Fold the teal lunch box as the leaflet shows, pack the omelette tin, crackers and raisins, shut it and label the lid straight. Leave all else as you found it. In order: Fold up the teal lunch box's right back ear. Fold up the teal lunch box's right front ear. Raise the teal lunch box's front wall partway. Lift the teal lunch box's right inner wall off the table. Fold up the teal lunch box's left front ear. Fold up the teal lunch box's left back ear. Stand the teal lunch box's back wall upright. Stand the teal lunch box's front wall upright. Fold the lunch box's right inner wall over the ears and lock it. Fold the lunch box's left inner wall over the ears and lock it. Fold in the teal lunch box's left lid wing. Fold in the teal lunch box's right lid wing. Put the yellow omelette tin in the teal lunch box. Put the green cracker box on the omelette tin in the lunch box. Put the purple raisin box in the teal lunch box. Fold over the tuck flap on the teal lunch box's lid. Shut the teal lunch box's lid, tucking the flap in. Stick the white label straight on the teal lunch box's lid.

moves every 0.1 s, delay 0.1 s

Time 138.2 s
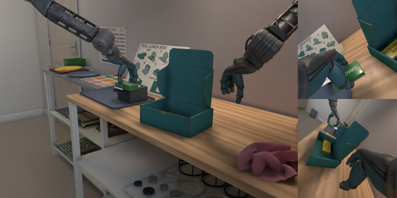C515 R569559477503598518469483594060t515509625i521584625m504584625r488584622e634470497 L475566546500600500425500434045t515484624i521425625m504424625r487424622e381468544

L527501442499496500500e523528470
L530501444500496500500e527528467
L534501444500496500500e532527464
L537501447500496501500
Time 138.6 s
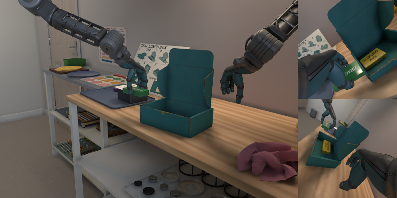C515 R569559477503598519469483594060t515509625i521584625m504584625r488584622e634470497 L487566522500600500429500430045t515484624i521425625m504424625r487424622e390480531

L543502454500497501500
L549503463499497500500
L549503486
L544504512500499500500
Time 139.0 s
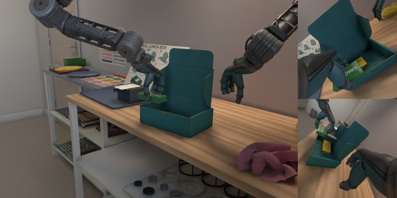C515 R569559477503598518469483594060t515509625i521584625m504584625r488584622e634470497 L505567503499600500433499426045t515484624i521425625m504424625r487424622e407490516

L533504526e523515504
L524503525e516512508
L512501515
L505500506
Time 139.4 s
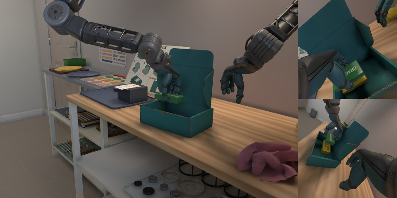C515 R569559477503598519469483594060t515509625i521584625m504584625r488584622e634470497 L520568510499600500433499425045t515484624i521425625m504424625r487424622e418496515

hold
L500500500
hold
L497505503
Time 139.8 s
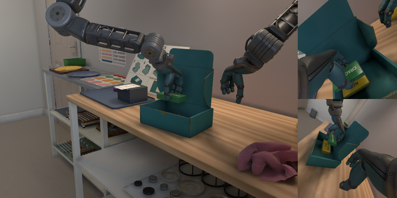C515 R569559477503598519469483594060t515509625i521584625m504584625r488584622e634470497 L521568511499600500433499425045t515484624i521425625m504424625r487424622e419496516

L495511506
L495519507
L497526505
L499528503
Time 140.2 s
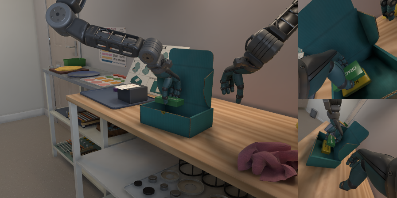C515 R569559477503598519469483594060t515509625i521584625m504584625r488584622e634470497 L519574513499600500433499425045t515484624i521425625m504424625r487424622e419497517

L499525502
L499518500
L500512500t500492499i500505499r500501500
L501506500t500496500i500502500m500501500
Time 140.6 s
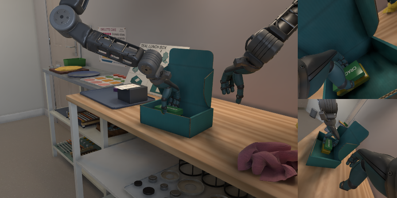C515 R569559477503598519469483594060t515509625i521584625m504584625r488584622e634470497 L519584514499600500433499425045t515484624i521425625m504424625r487424622e421499518

Lt500501500i500499500m500499500r500499500
L499501500t500502500i500497500m500497500r500497500
Lt500504500i500495500m500495500r500495500
Lt500507500i500492500m500492500r500492500
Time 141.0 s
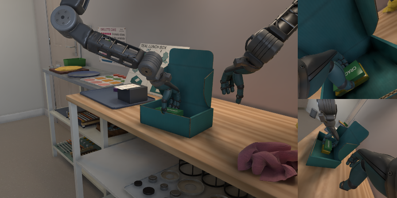C515 R569559477503598519469483594060t515509625i521584625m504584625r488584622e634470497 L519585514499600500433499425049t515486624i521422625m504422626r487422622e422499518

Lt500505500
hold
hold
hold
L500483500e494498501
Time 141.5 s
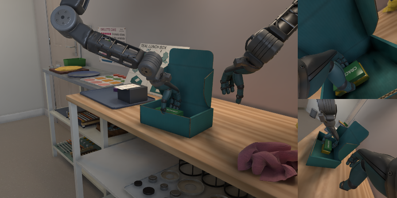C515 R569559477503598519469483594060t515509625i521584625m504584625r488584622e634470497 L519585514499600500433499425062t515492624i521415625m504415625r487415622e422499518

L498467498e487494499
L488457487e478487494
L474460475e471481491
L458471469e465476494
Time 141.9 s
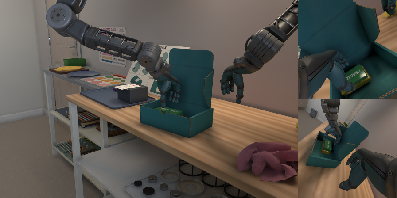C515 R569559477503598519469483594060t515509625i521584625m504584625r488584622e634470497 L517574512499600500433499425062t515492624i521415625m504415625r487415622e417496518

L447485474e462474502
L441495495e458473514
L442498519500499500500t500498500i500501500r500501500e457472526
L448500540500498500500t500493500i500503500m500502500e460472533
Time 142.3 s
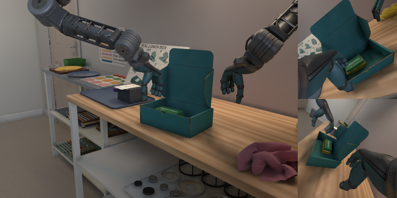C515 R569559477503598518469483594060t515509625i521584625m504584625r488584622e634470497 L498565503500600499433499425062t515492624i521415625m504415625r487415622e401486518

L456500550500497500500t500498500i500501500m500501500
L466501558500497500500m500502500
L474500563500497500500m500501500
L482500566501497500500
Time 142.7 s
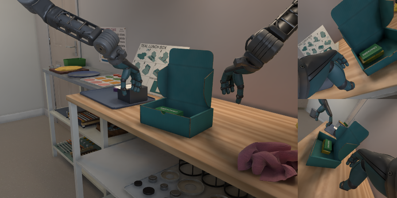C515 R569559477503598519469483594060t515509625i521584625m504584625r488584622e634470497 L478565522500600499436499423057t515488624i521417625m504416626r487416622e386474531

L487500567501497500500
L490500567500497500500
L491500568500497500500e494490526
L491500568500497500500e496492526
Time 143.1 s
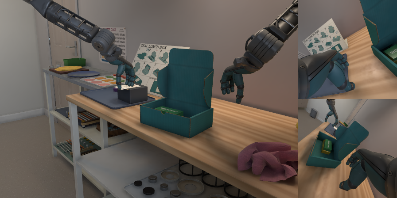C515 R569559477503598519469483594060t515509625i521584625m504584625r488584622e634470497 L471565549500600499439499421058t515489624i521417625m504417626r487416622e381467542

L491500568501497500500e497493523
L491500567500497500500e499494521
L491500567500497500500e501496520
L491500568500497500500e502498520
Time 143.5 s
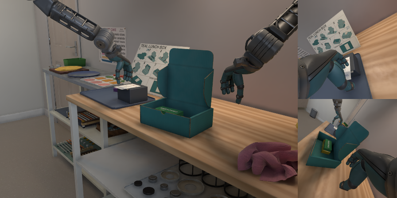C515 R569559477503598519469483594060t515509625i521584625m504584625r488584622e634470497 L467565577500600499443499418058t515489624i521417625m504417626r487416622e379464552

L491500568500497500500e504500521
L492500568501497500500e506502522
L491501568501497500500
L490505566500497500500
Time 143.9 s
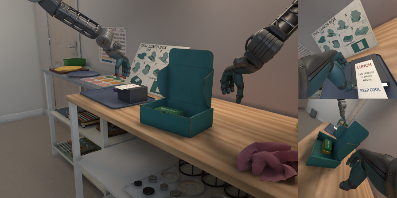C515 R569559477503598519469483594060t515509625i521584625m504584625r488584622e634470497 L463565606500600500446499416058t515489624i521417625m504417626r487416622e380464561

L488508565500497500500
L488515558500497500500
L487521549500496500500
L489521535500496500500
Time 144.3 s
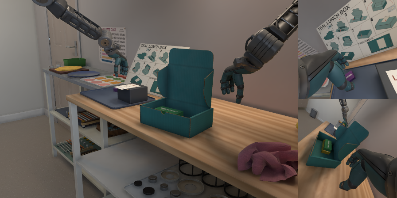C515 R569559477503598519469483594060t515509625i521584625m504584625r488584622e634470497 L458569632500600499450499414058t515489624i521417625m504417626r487416622e385467571

L491516524
L495509512
L498503505501499500500
hold
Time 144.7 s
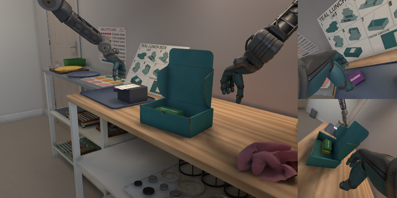C515 R569559477503598519469483594060t515509625i521584625m504584625r488584622e634470497 L454576643500600499453499412058t515489624i521417625m504417626r487416622e389470576

hold
L500506499500499500500
L499513497500498500500
L499520496500498500500e507511499
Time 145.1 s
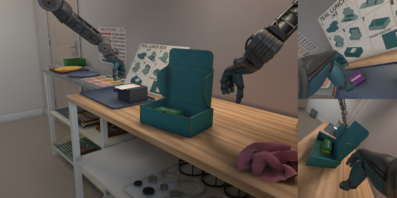C515 R569559477503598519469483594060t515509625i521584625m504584625r488584622e634470497 L454577644500600500454500411058t515489624i521417625m504417626r487416622e390472575

L498522497500498501500
L499518498
L500513498
L500506500
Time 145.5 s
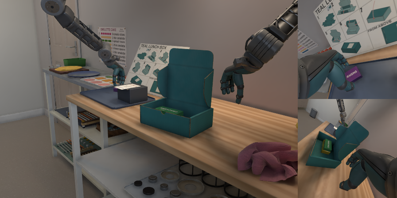C515 R569559477503598519469483594060t515509625i521584625m504584625r488584622e634470497 L453585642499600499456499410058t515489624i521417625m504417626r487416622e393476575

hold
hold
hold
L500501500
L500503500
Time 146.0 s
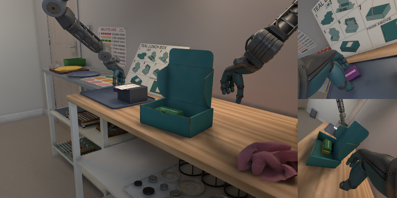C515 R569559477503598519469483594060t515509625i521584625m504584625r488584622e634470497 L453586642499600500456499410058t515489624i521417625m504417626r487416622e394477575

L500505500
L500506500
L500506500
L500506500
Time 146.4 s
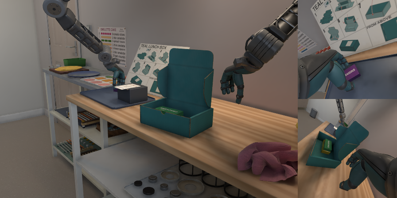C515 R569559477503598519469483594060t515509625i521584625m504584625r488584622e634470497 L453588642499600500456499410058t515489624i521417625m504417626r487416622e395478574

L500506500
L499506500
L500505500
L500505500
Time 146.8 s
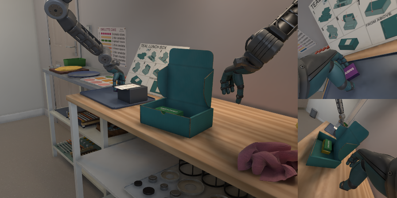C515 R569559477503598519469483594060t515509625i521584625m504584625r488584622e634470497 L453591642499600500456499410058t515489624i521417625m504417626r487416622e396480574

L500504500
hold
L500501500
hold
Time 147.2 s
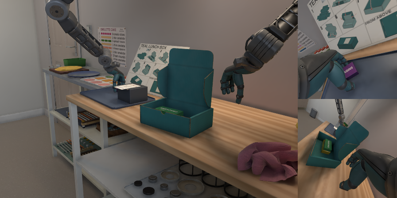C515 R569559477503598519469483594060t515509625i521584625m504584625r488584622e634470497 L453592642499600500456499410058t515489624i521417625m504417626r487416622e397481574

hold
L501499501t500495500i500505500m500505500r500505500
L501499503
L502500504i500505500m500505500r500505500
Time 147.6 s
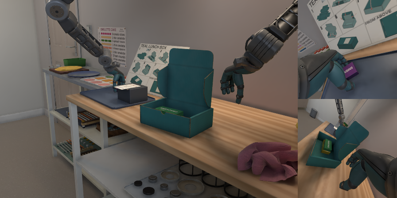C515 R569559477503598519469483594060t515509625i521584625m504584625r488584622e634470497 L454592642499600500456499410053t515487624i521419625m504419626r487418622e397481574

L501500503t500496500i500505500m500505500r500505500
L501500501t500496500
Lt500499500i500501500m500501500r500503500
Lt500495499i500503499m500502499r500506500
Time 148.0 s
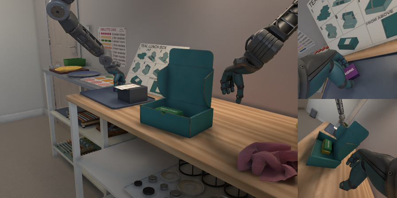C515 R569559477503598519469483594060t515509625i521584625m504584625r488584622e634470497 L454592643499600500456499410043t515482624i521425625m504425626r487424622e398481575

Lt500496500i500505500m500506500
Lt500496500m500505500r500505500
Lt500501500i500498500m500505500r500500499
Lt500496500i500500499m500500499r500501500
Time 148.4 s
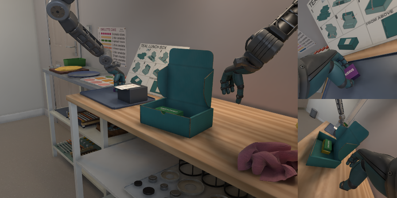C515 R569559477503598519469483594060t515509625i521584625m504584625r488584622e634470497 L454592643499600500456499410039t515481625i521427625m504428626r487429622e398481575

Lt500491498i500502499
hold
Lt500492499i500504500m500502500
Lt500494499r500502499
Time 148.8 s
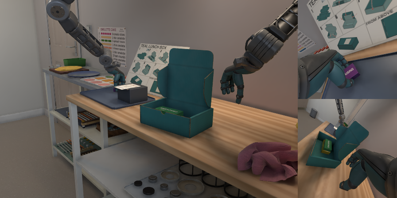C515 R569559477503598519469483594060t515509625i521584625m504584625r488584622e634470497 L454592643499600500456499410038t515479624i521426625m504427625r487428622e398481575

hold
hold
L500490500
L500477500
L500457499
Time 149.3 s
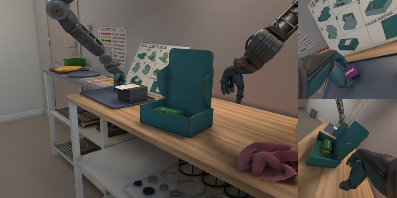C515 R569559477503598518469483594060t515509625i521584625m504584625r488584622e634470497 L454590643499600500456499410038t515480624i521427625m504428626r487429621e397480575

L502445493
L505447476e472467490
L510460457500501499500
L514477443499503499500
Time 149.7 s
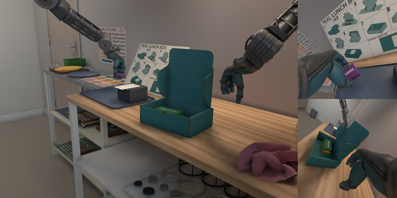C515 R569559477503598519469483594060t515509625i521584625m504584625r488584622e634470497 L455569637499600500456500410038t515480624i521427625m504428626r487429621e387469573

L514491438499503500500
L515498436500503500500
L515501435500503500500
L515501435500503500500e496501481
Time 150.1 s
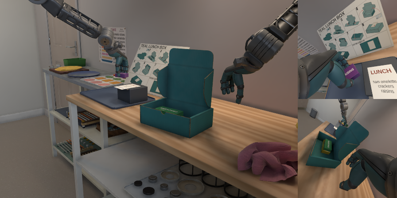C515 R569559477503598518469483594060t515509625i521584625m504584625r488584622e634470497 L462565611500600500452500412038t515480624i521427625m504428626r487429621e381465563

L515502435500503500500
L515501436500504500500
L515502435499504500500
L515501435499503500500t499493499r500501500
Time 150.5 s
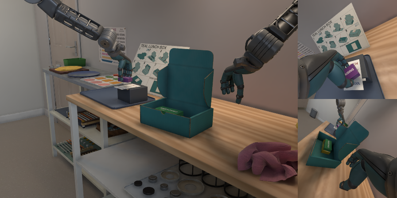C515 R569559477503598518469483594060t515509625i521584625m504584625r488584622e634470497 L469565585499600500448500415038t515480624i521427625m504428626r487429621e380466555

L515501435500503500500e505511480
L515501435500503500500e506512480
L515501436500503500500
L515501435499504500500
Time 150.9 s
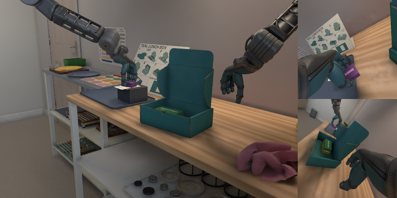C515 R569559477503598518469483594060t515509625i521584625m504584625r488584622e634470497 L475566558499600500445500417038t515480624i521427625m504428626r487428622e382471546

L516501436499504500500
L519501437500503500500
L524501438500503500500e521521472
L530501440499503500500e525523472
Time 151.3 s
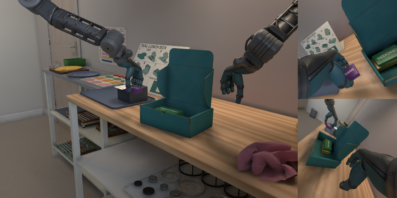C515 R569559477503598518469483594060t515509625i521584625m504584625r488584622e634470497 L483566531500600500441500420038t515480624i521427625m504428626r487428622e388477534

L534501444499503500500e530523471
L538501446500504500500
L542501449500504500500
L544501451500503500500
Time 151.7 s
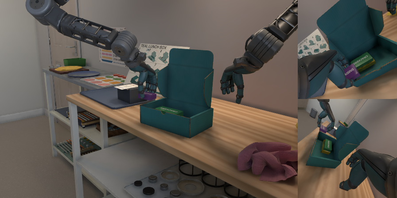C515 R569559477503598518469483594060t515509625i521584625m504584625r488584622e634470497 L498567508499600500437500423038t515480624i521427625m504428626r487428622e400486522

L546500452499503500500
L549501456
L551502465500502500500e551513476
L549503487
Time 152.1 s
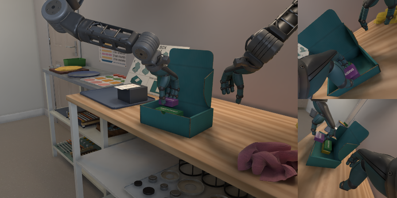C515 R569559477503598518469483594060t515509625i521584625m504584625r488584622e634470497 L518567490499600500434499425038t515480624i521427625m504428626r487428622e419493509

L544504510
L533504522499500500500
L522502520
L509501512
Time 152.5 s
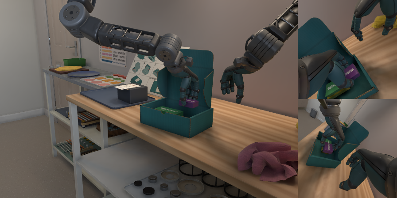C515 R569559477503598519469483594060t515509625i521584625m504584625r488584622e634470497 L535568493499600500433499425038t515480624i521427625m504428626r487428622e434497506

L503500505
L500500501
hold
hold
hold
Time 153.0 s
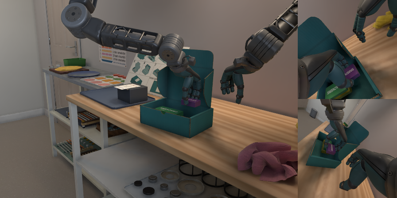C515 R569559477503598519469483594060t515509625i521584625m504584625r488584622e634470497 L536569495499600499433499425038t515480624i521427625m504428626r487428622e436498507

L500508499
L501516499
L503524499
L503528499
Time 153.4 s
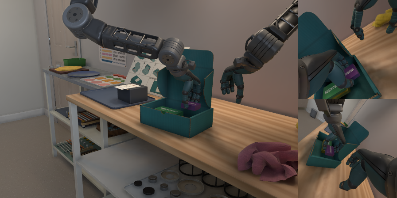C515 R569559477503598519469483594060t515509625i521584625m504584625r488584622e634470497 L537573495499600499433499425038t515480624i521427625m504428626r487428622e437498507

L502531499
L501531500
L501528500
L500523500
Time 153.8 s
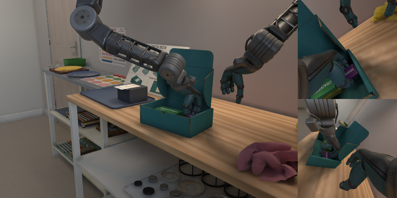C515 R569559477503598519469483594060t515509625i521584625m504584625r488584622e634470497 L537586495499600500433499425038t515480624i521427625m504428626r487428622e443500508

L499516500
L499510500t500495499i500503499
L500505500t500498500i500501500m500501500r500501500
Lt500501500i500499500m500499500r500499500
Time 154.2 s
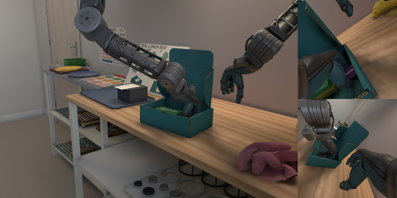C515 R569559477503598519469483594060t515509625i521584625m504584625r488584622e634470497 L537592495499600499433499425038t515480624i521427625m504428626r487428622e446501510

L500500500t500503500i500496500m500496500r500496500
Lt500505500i500495500m500494500r500494500
Lt500506500i500494500m500493500r500492500
Lt500504500
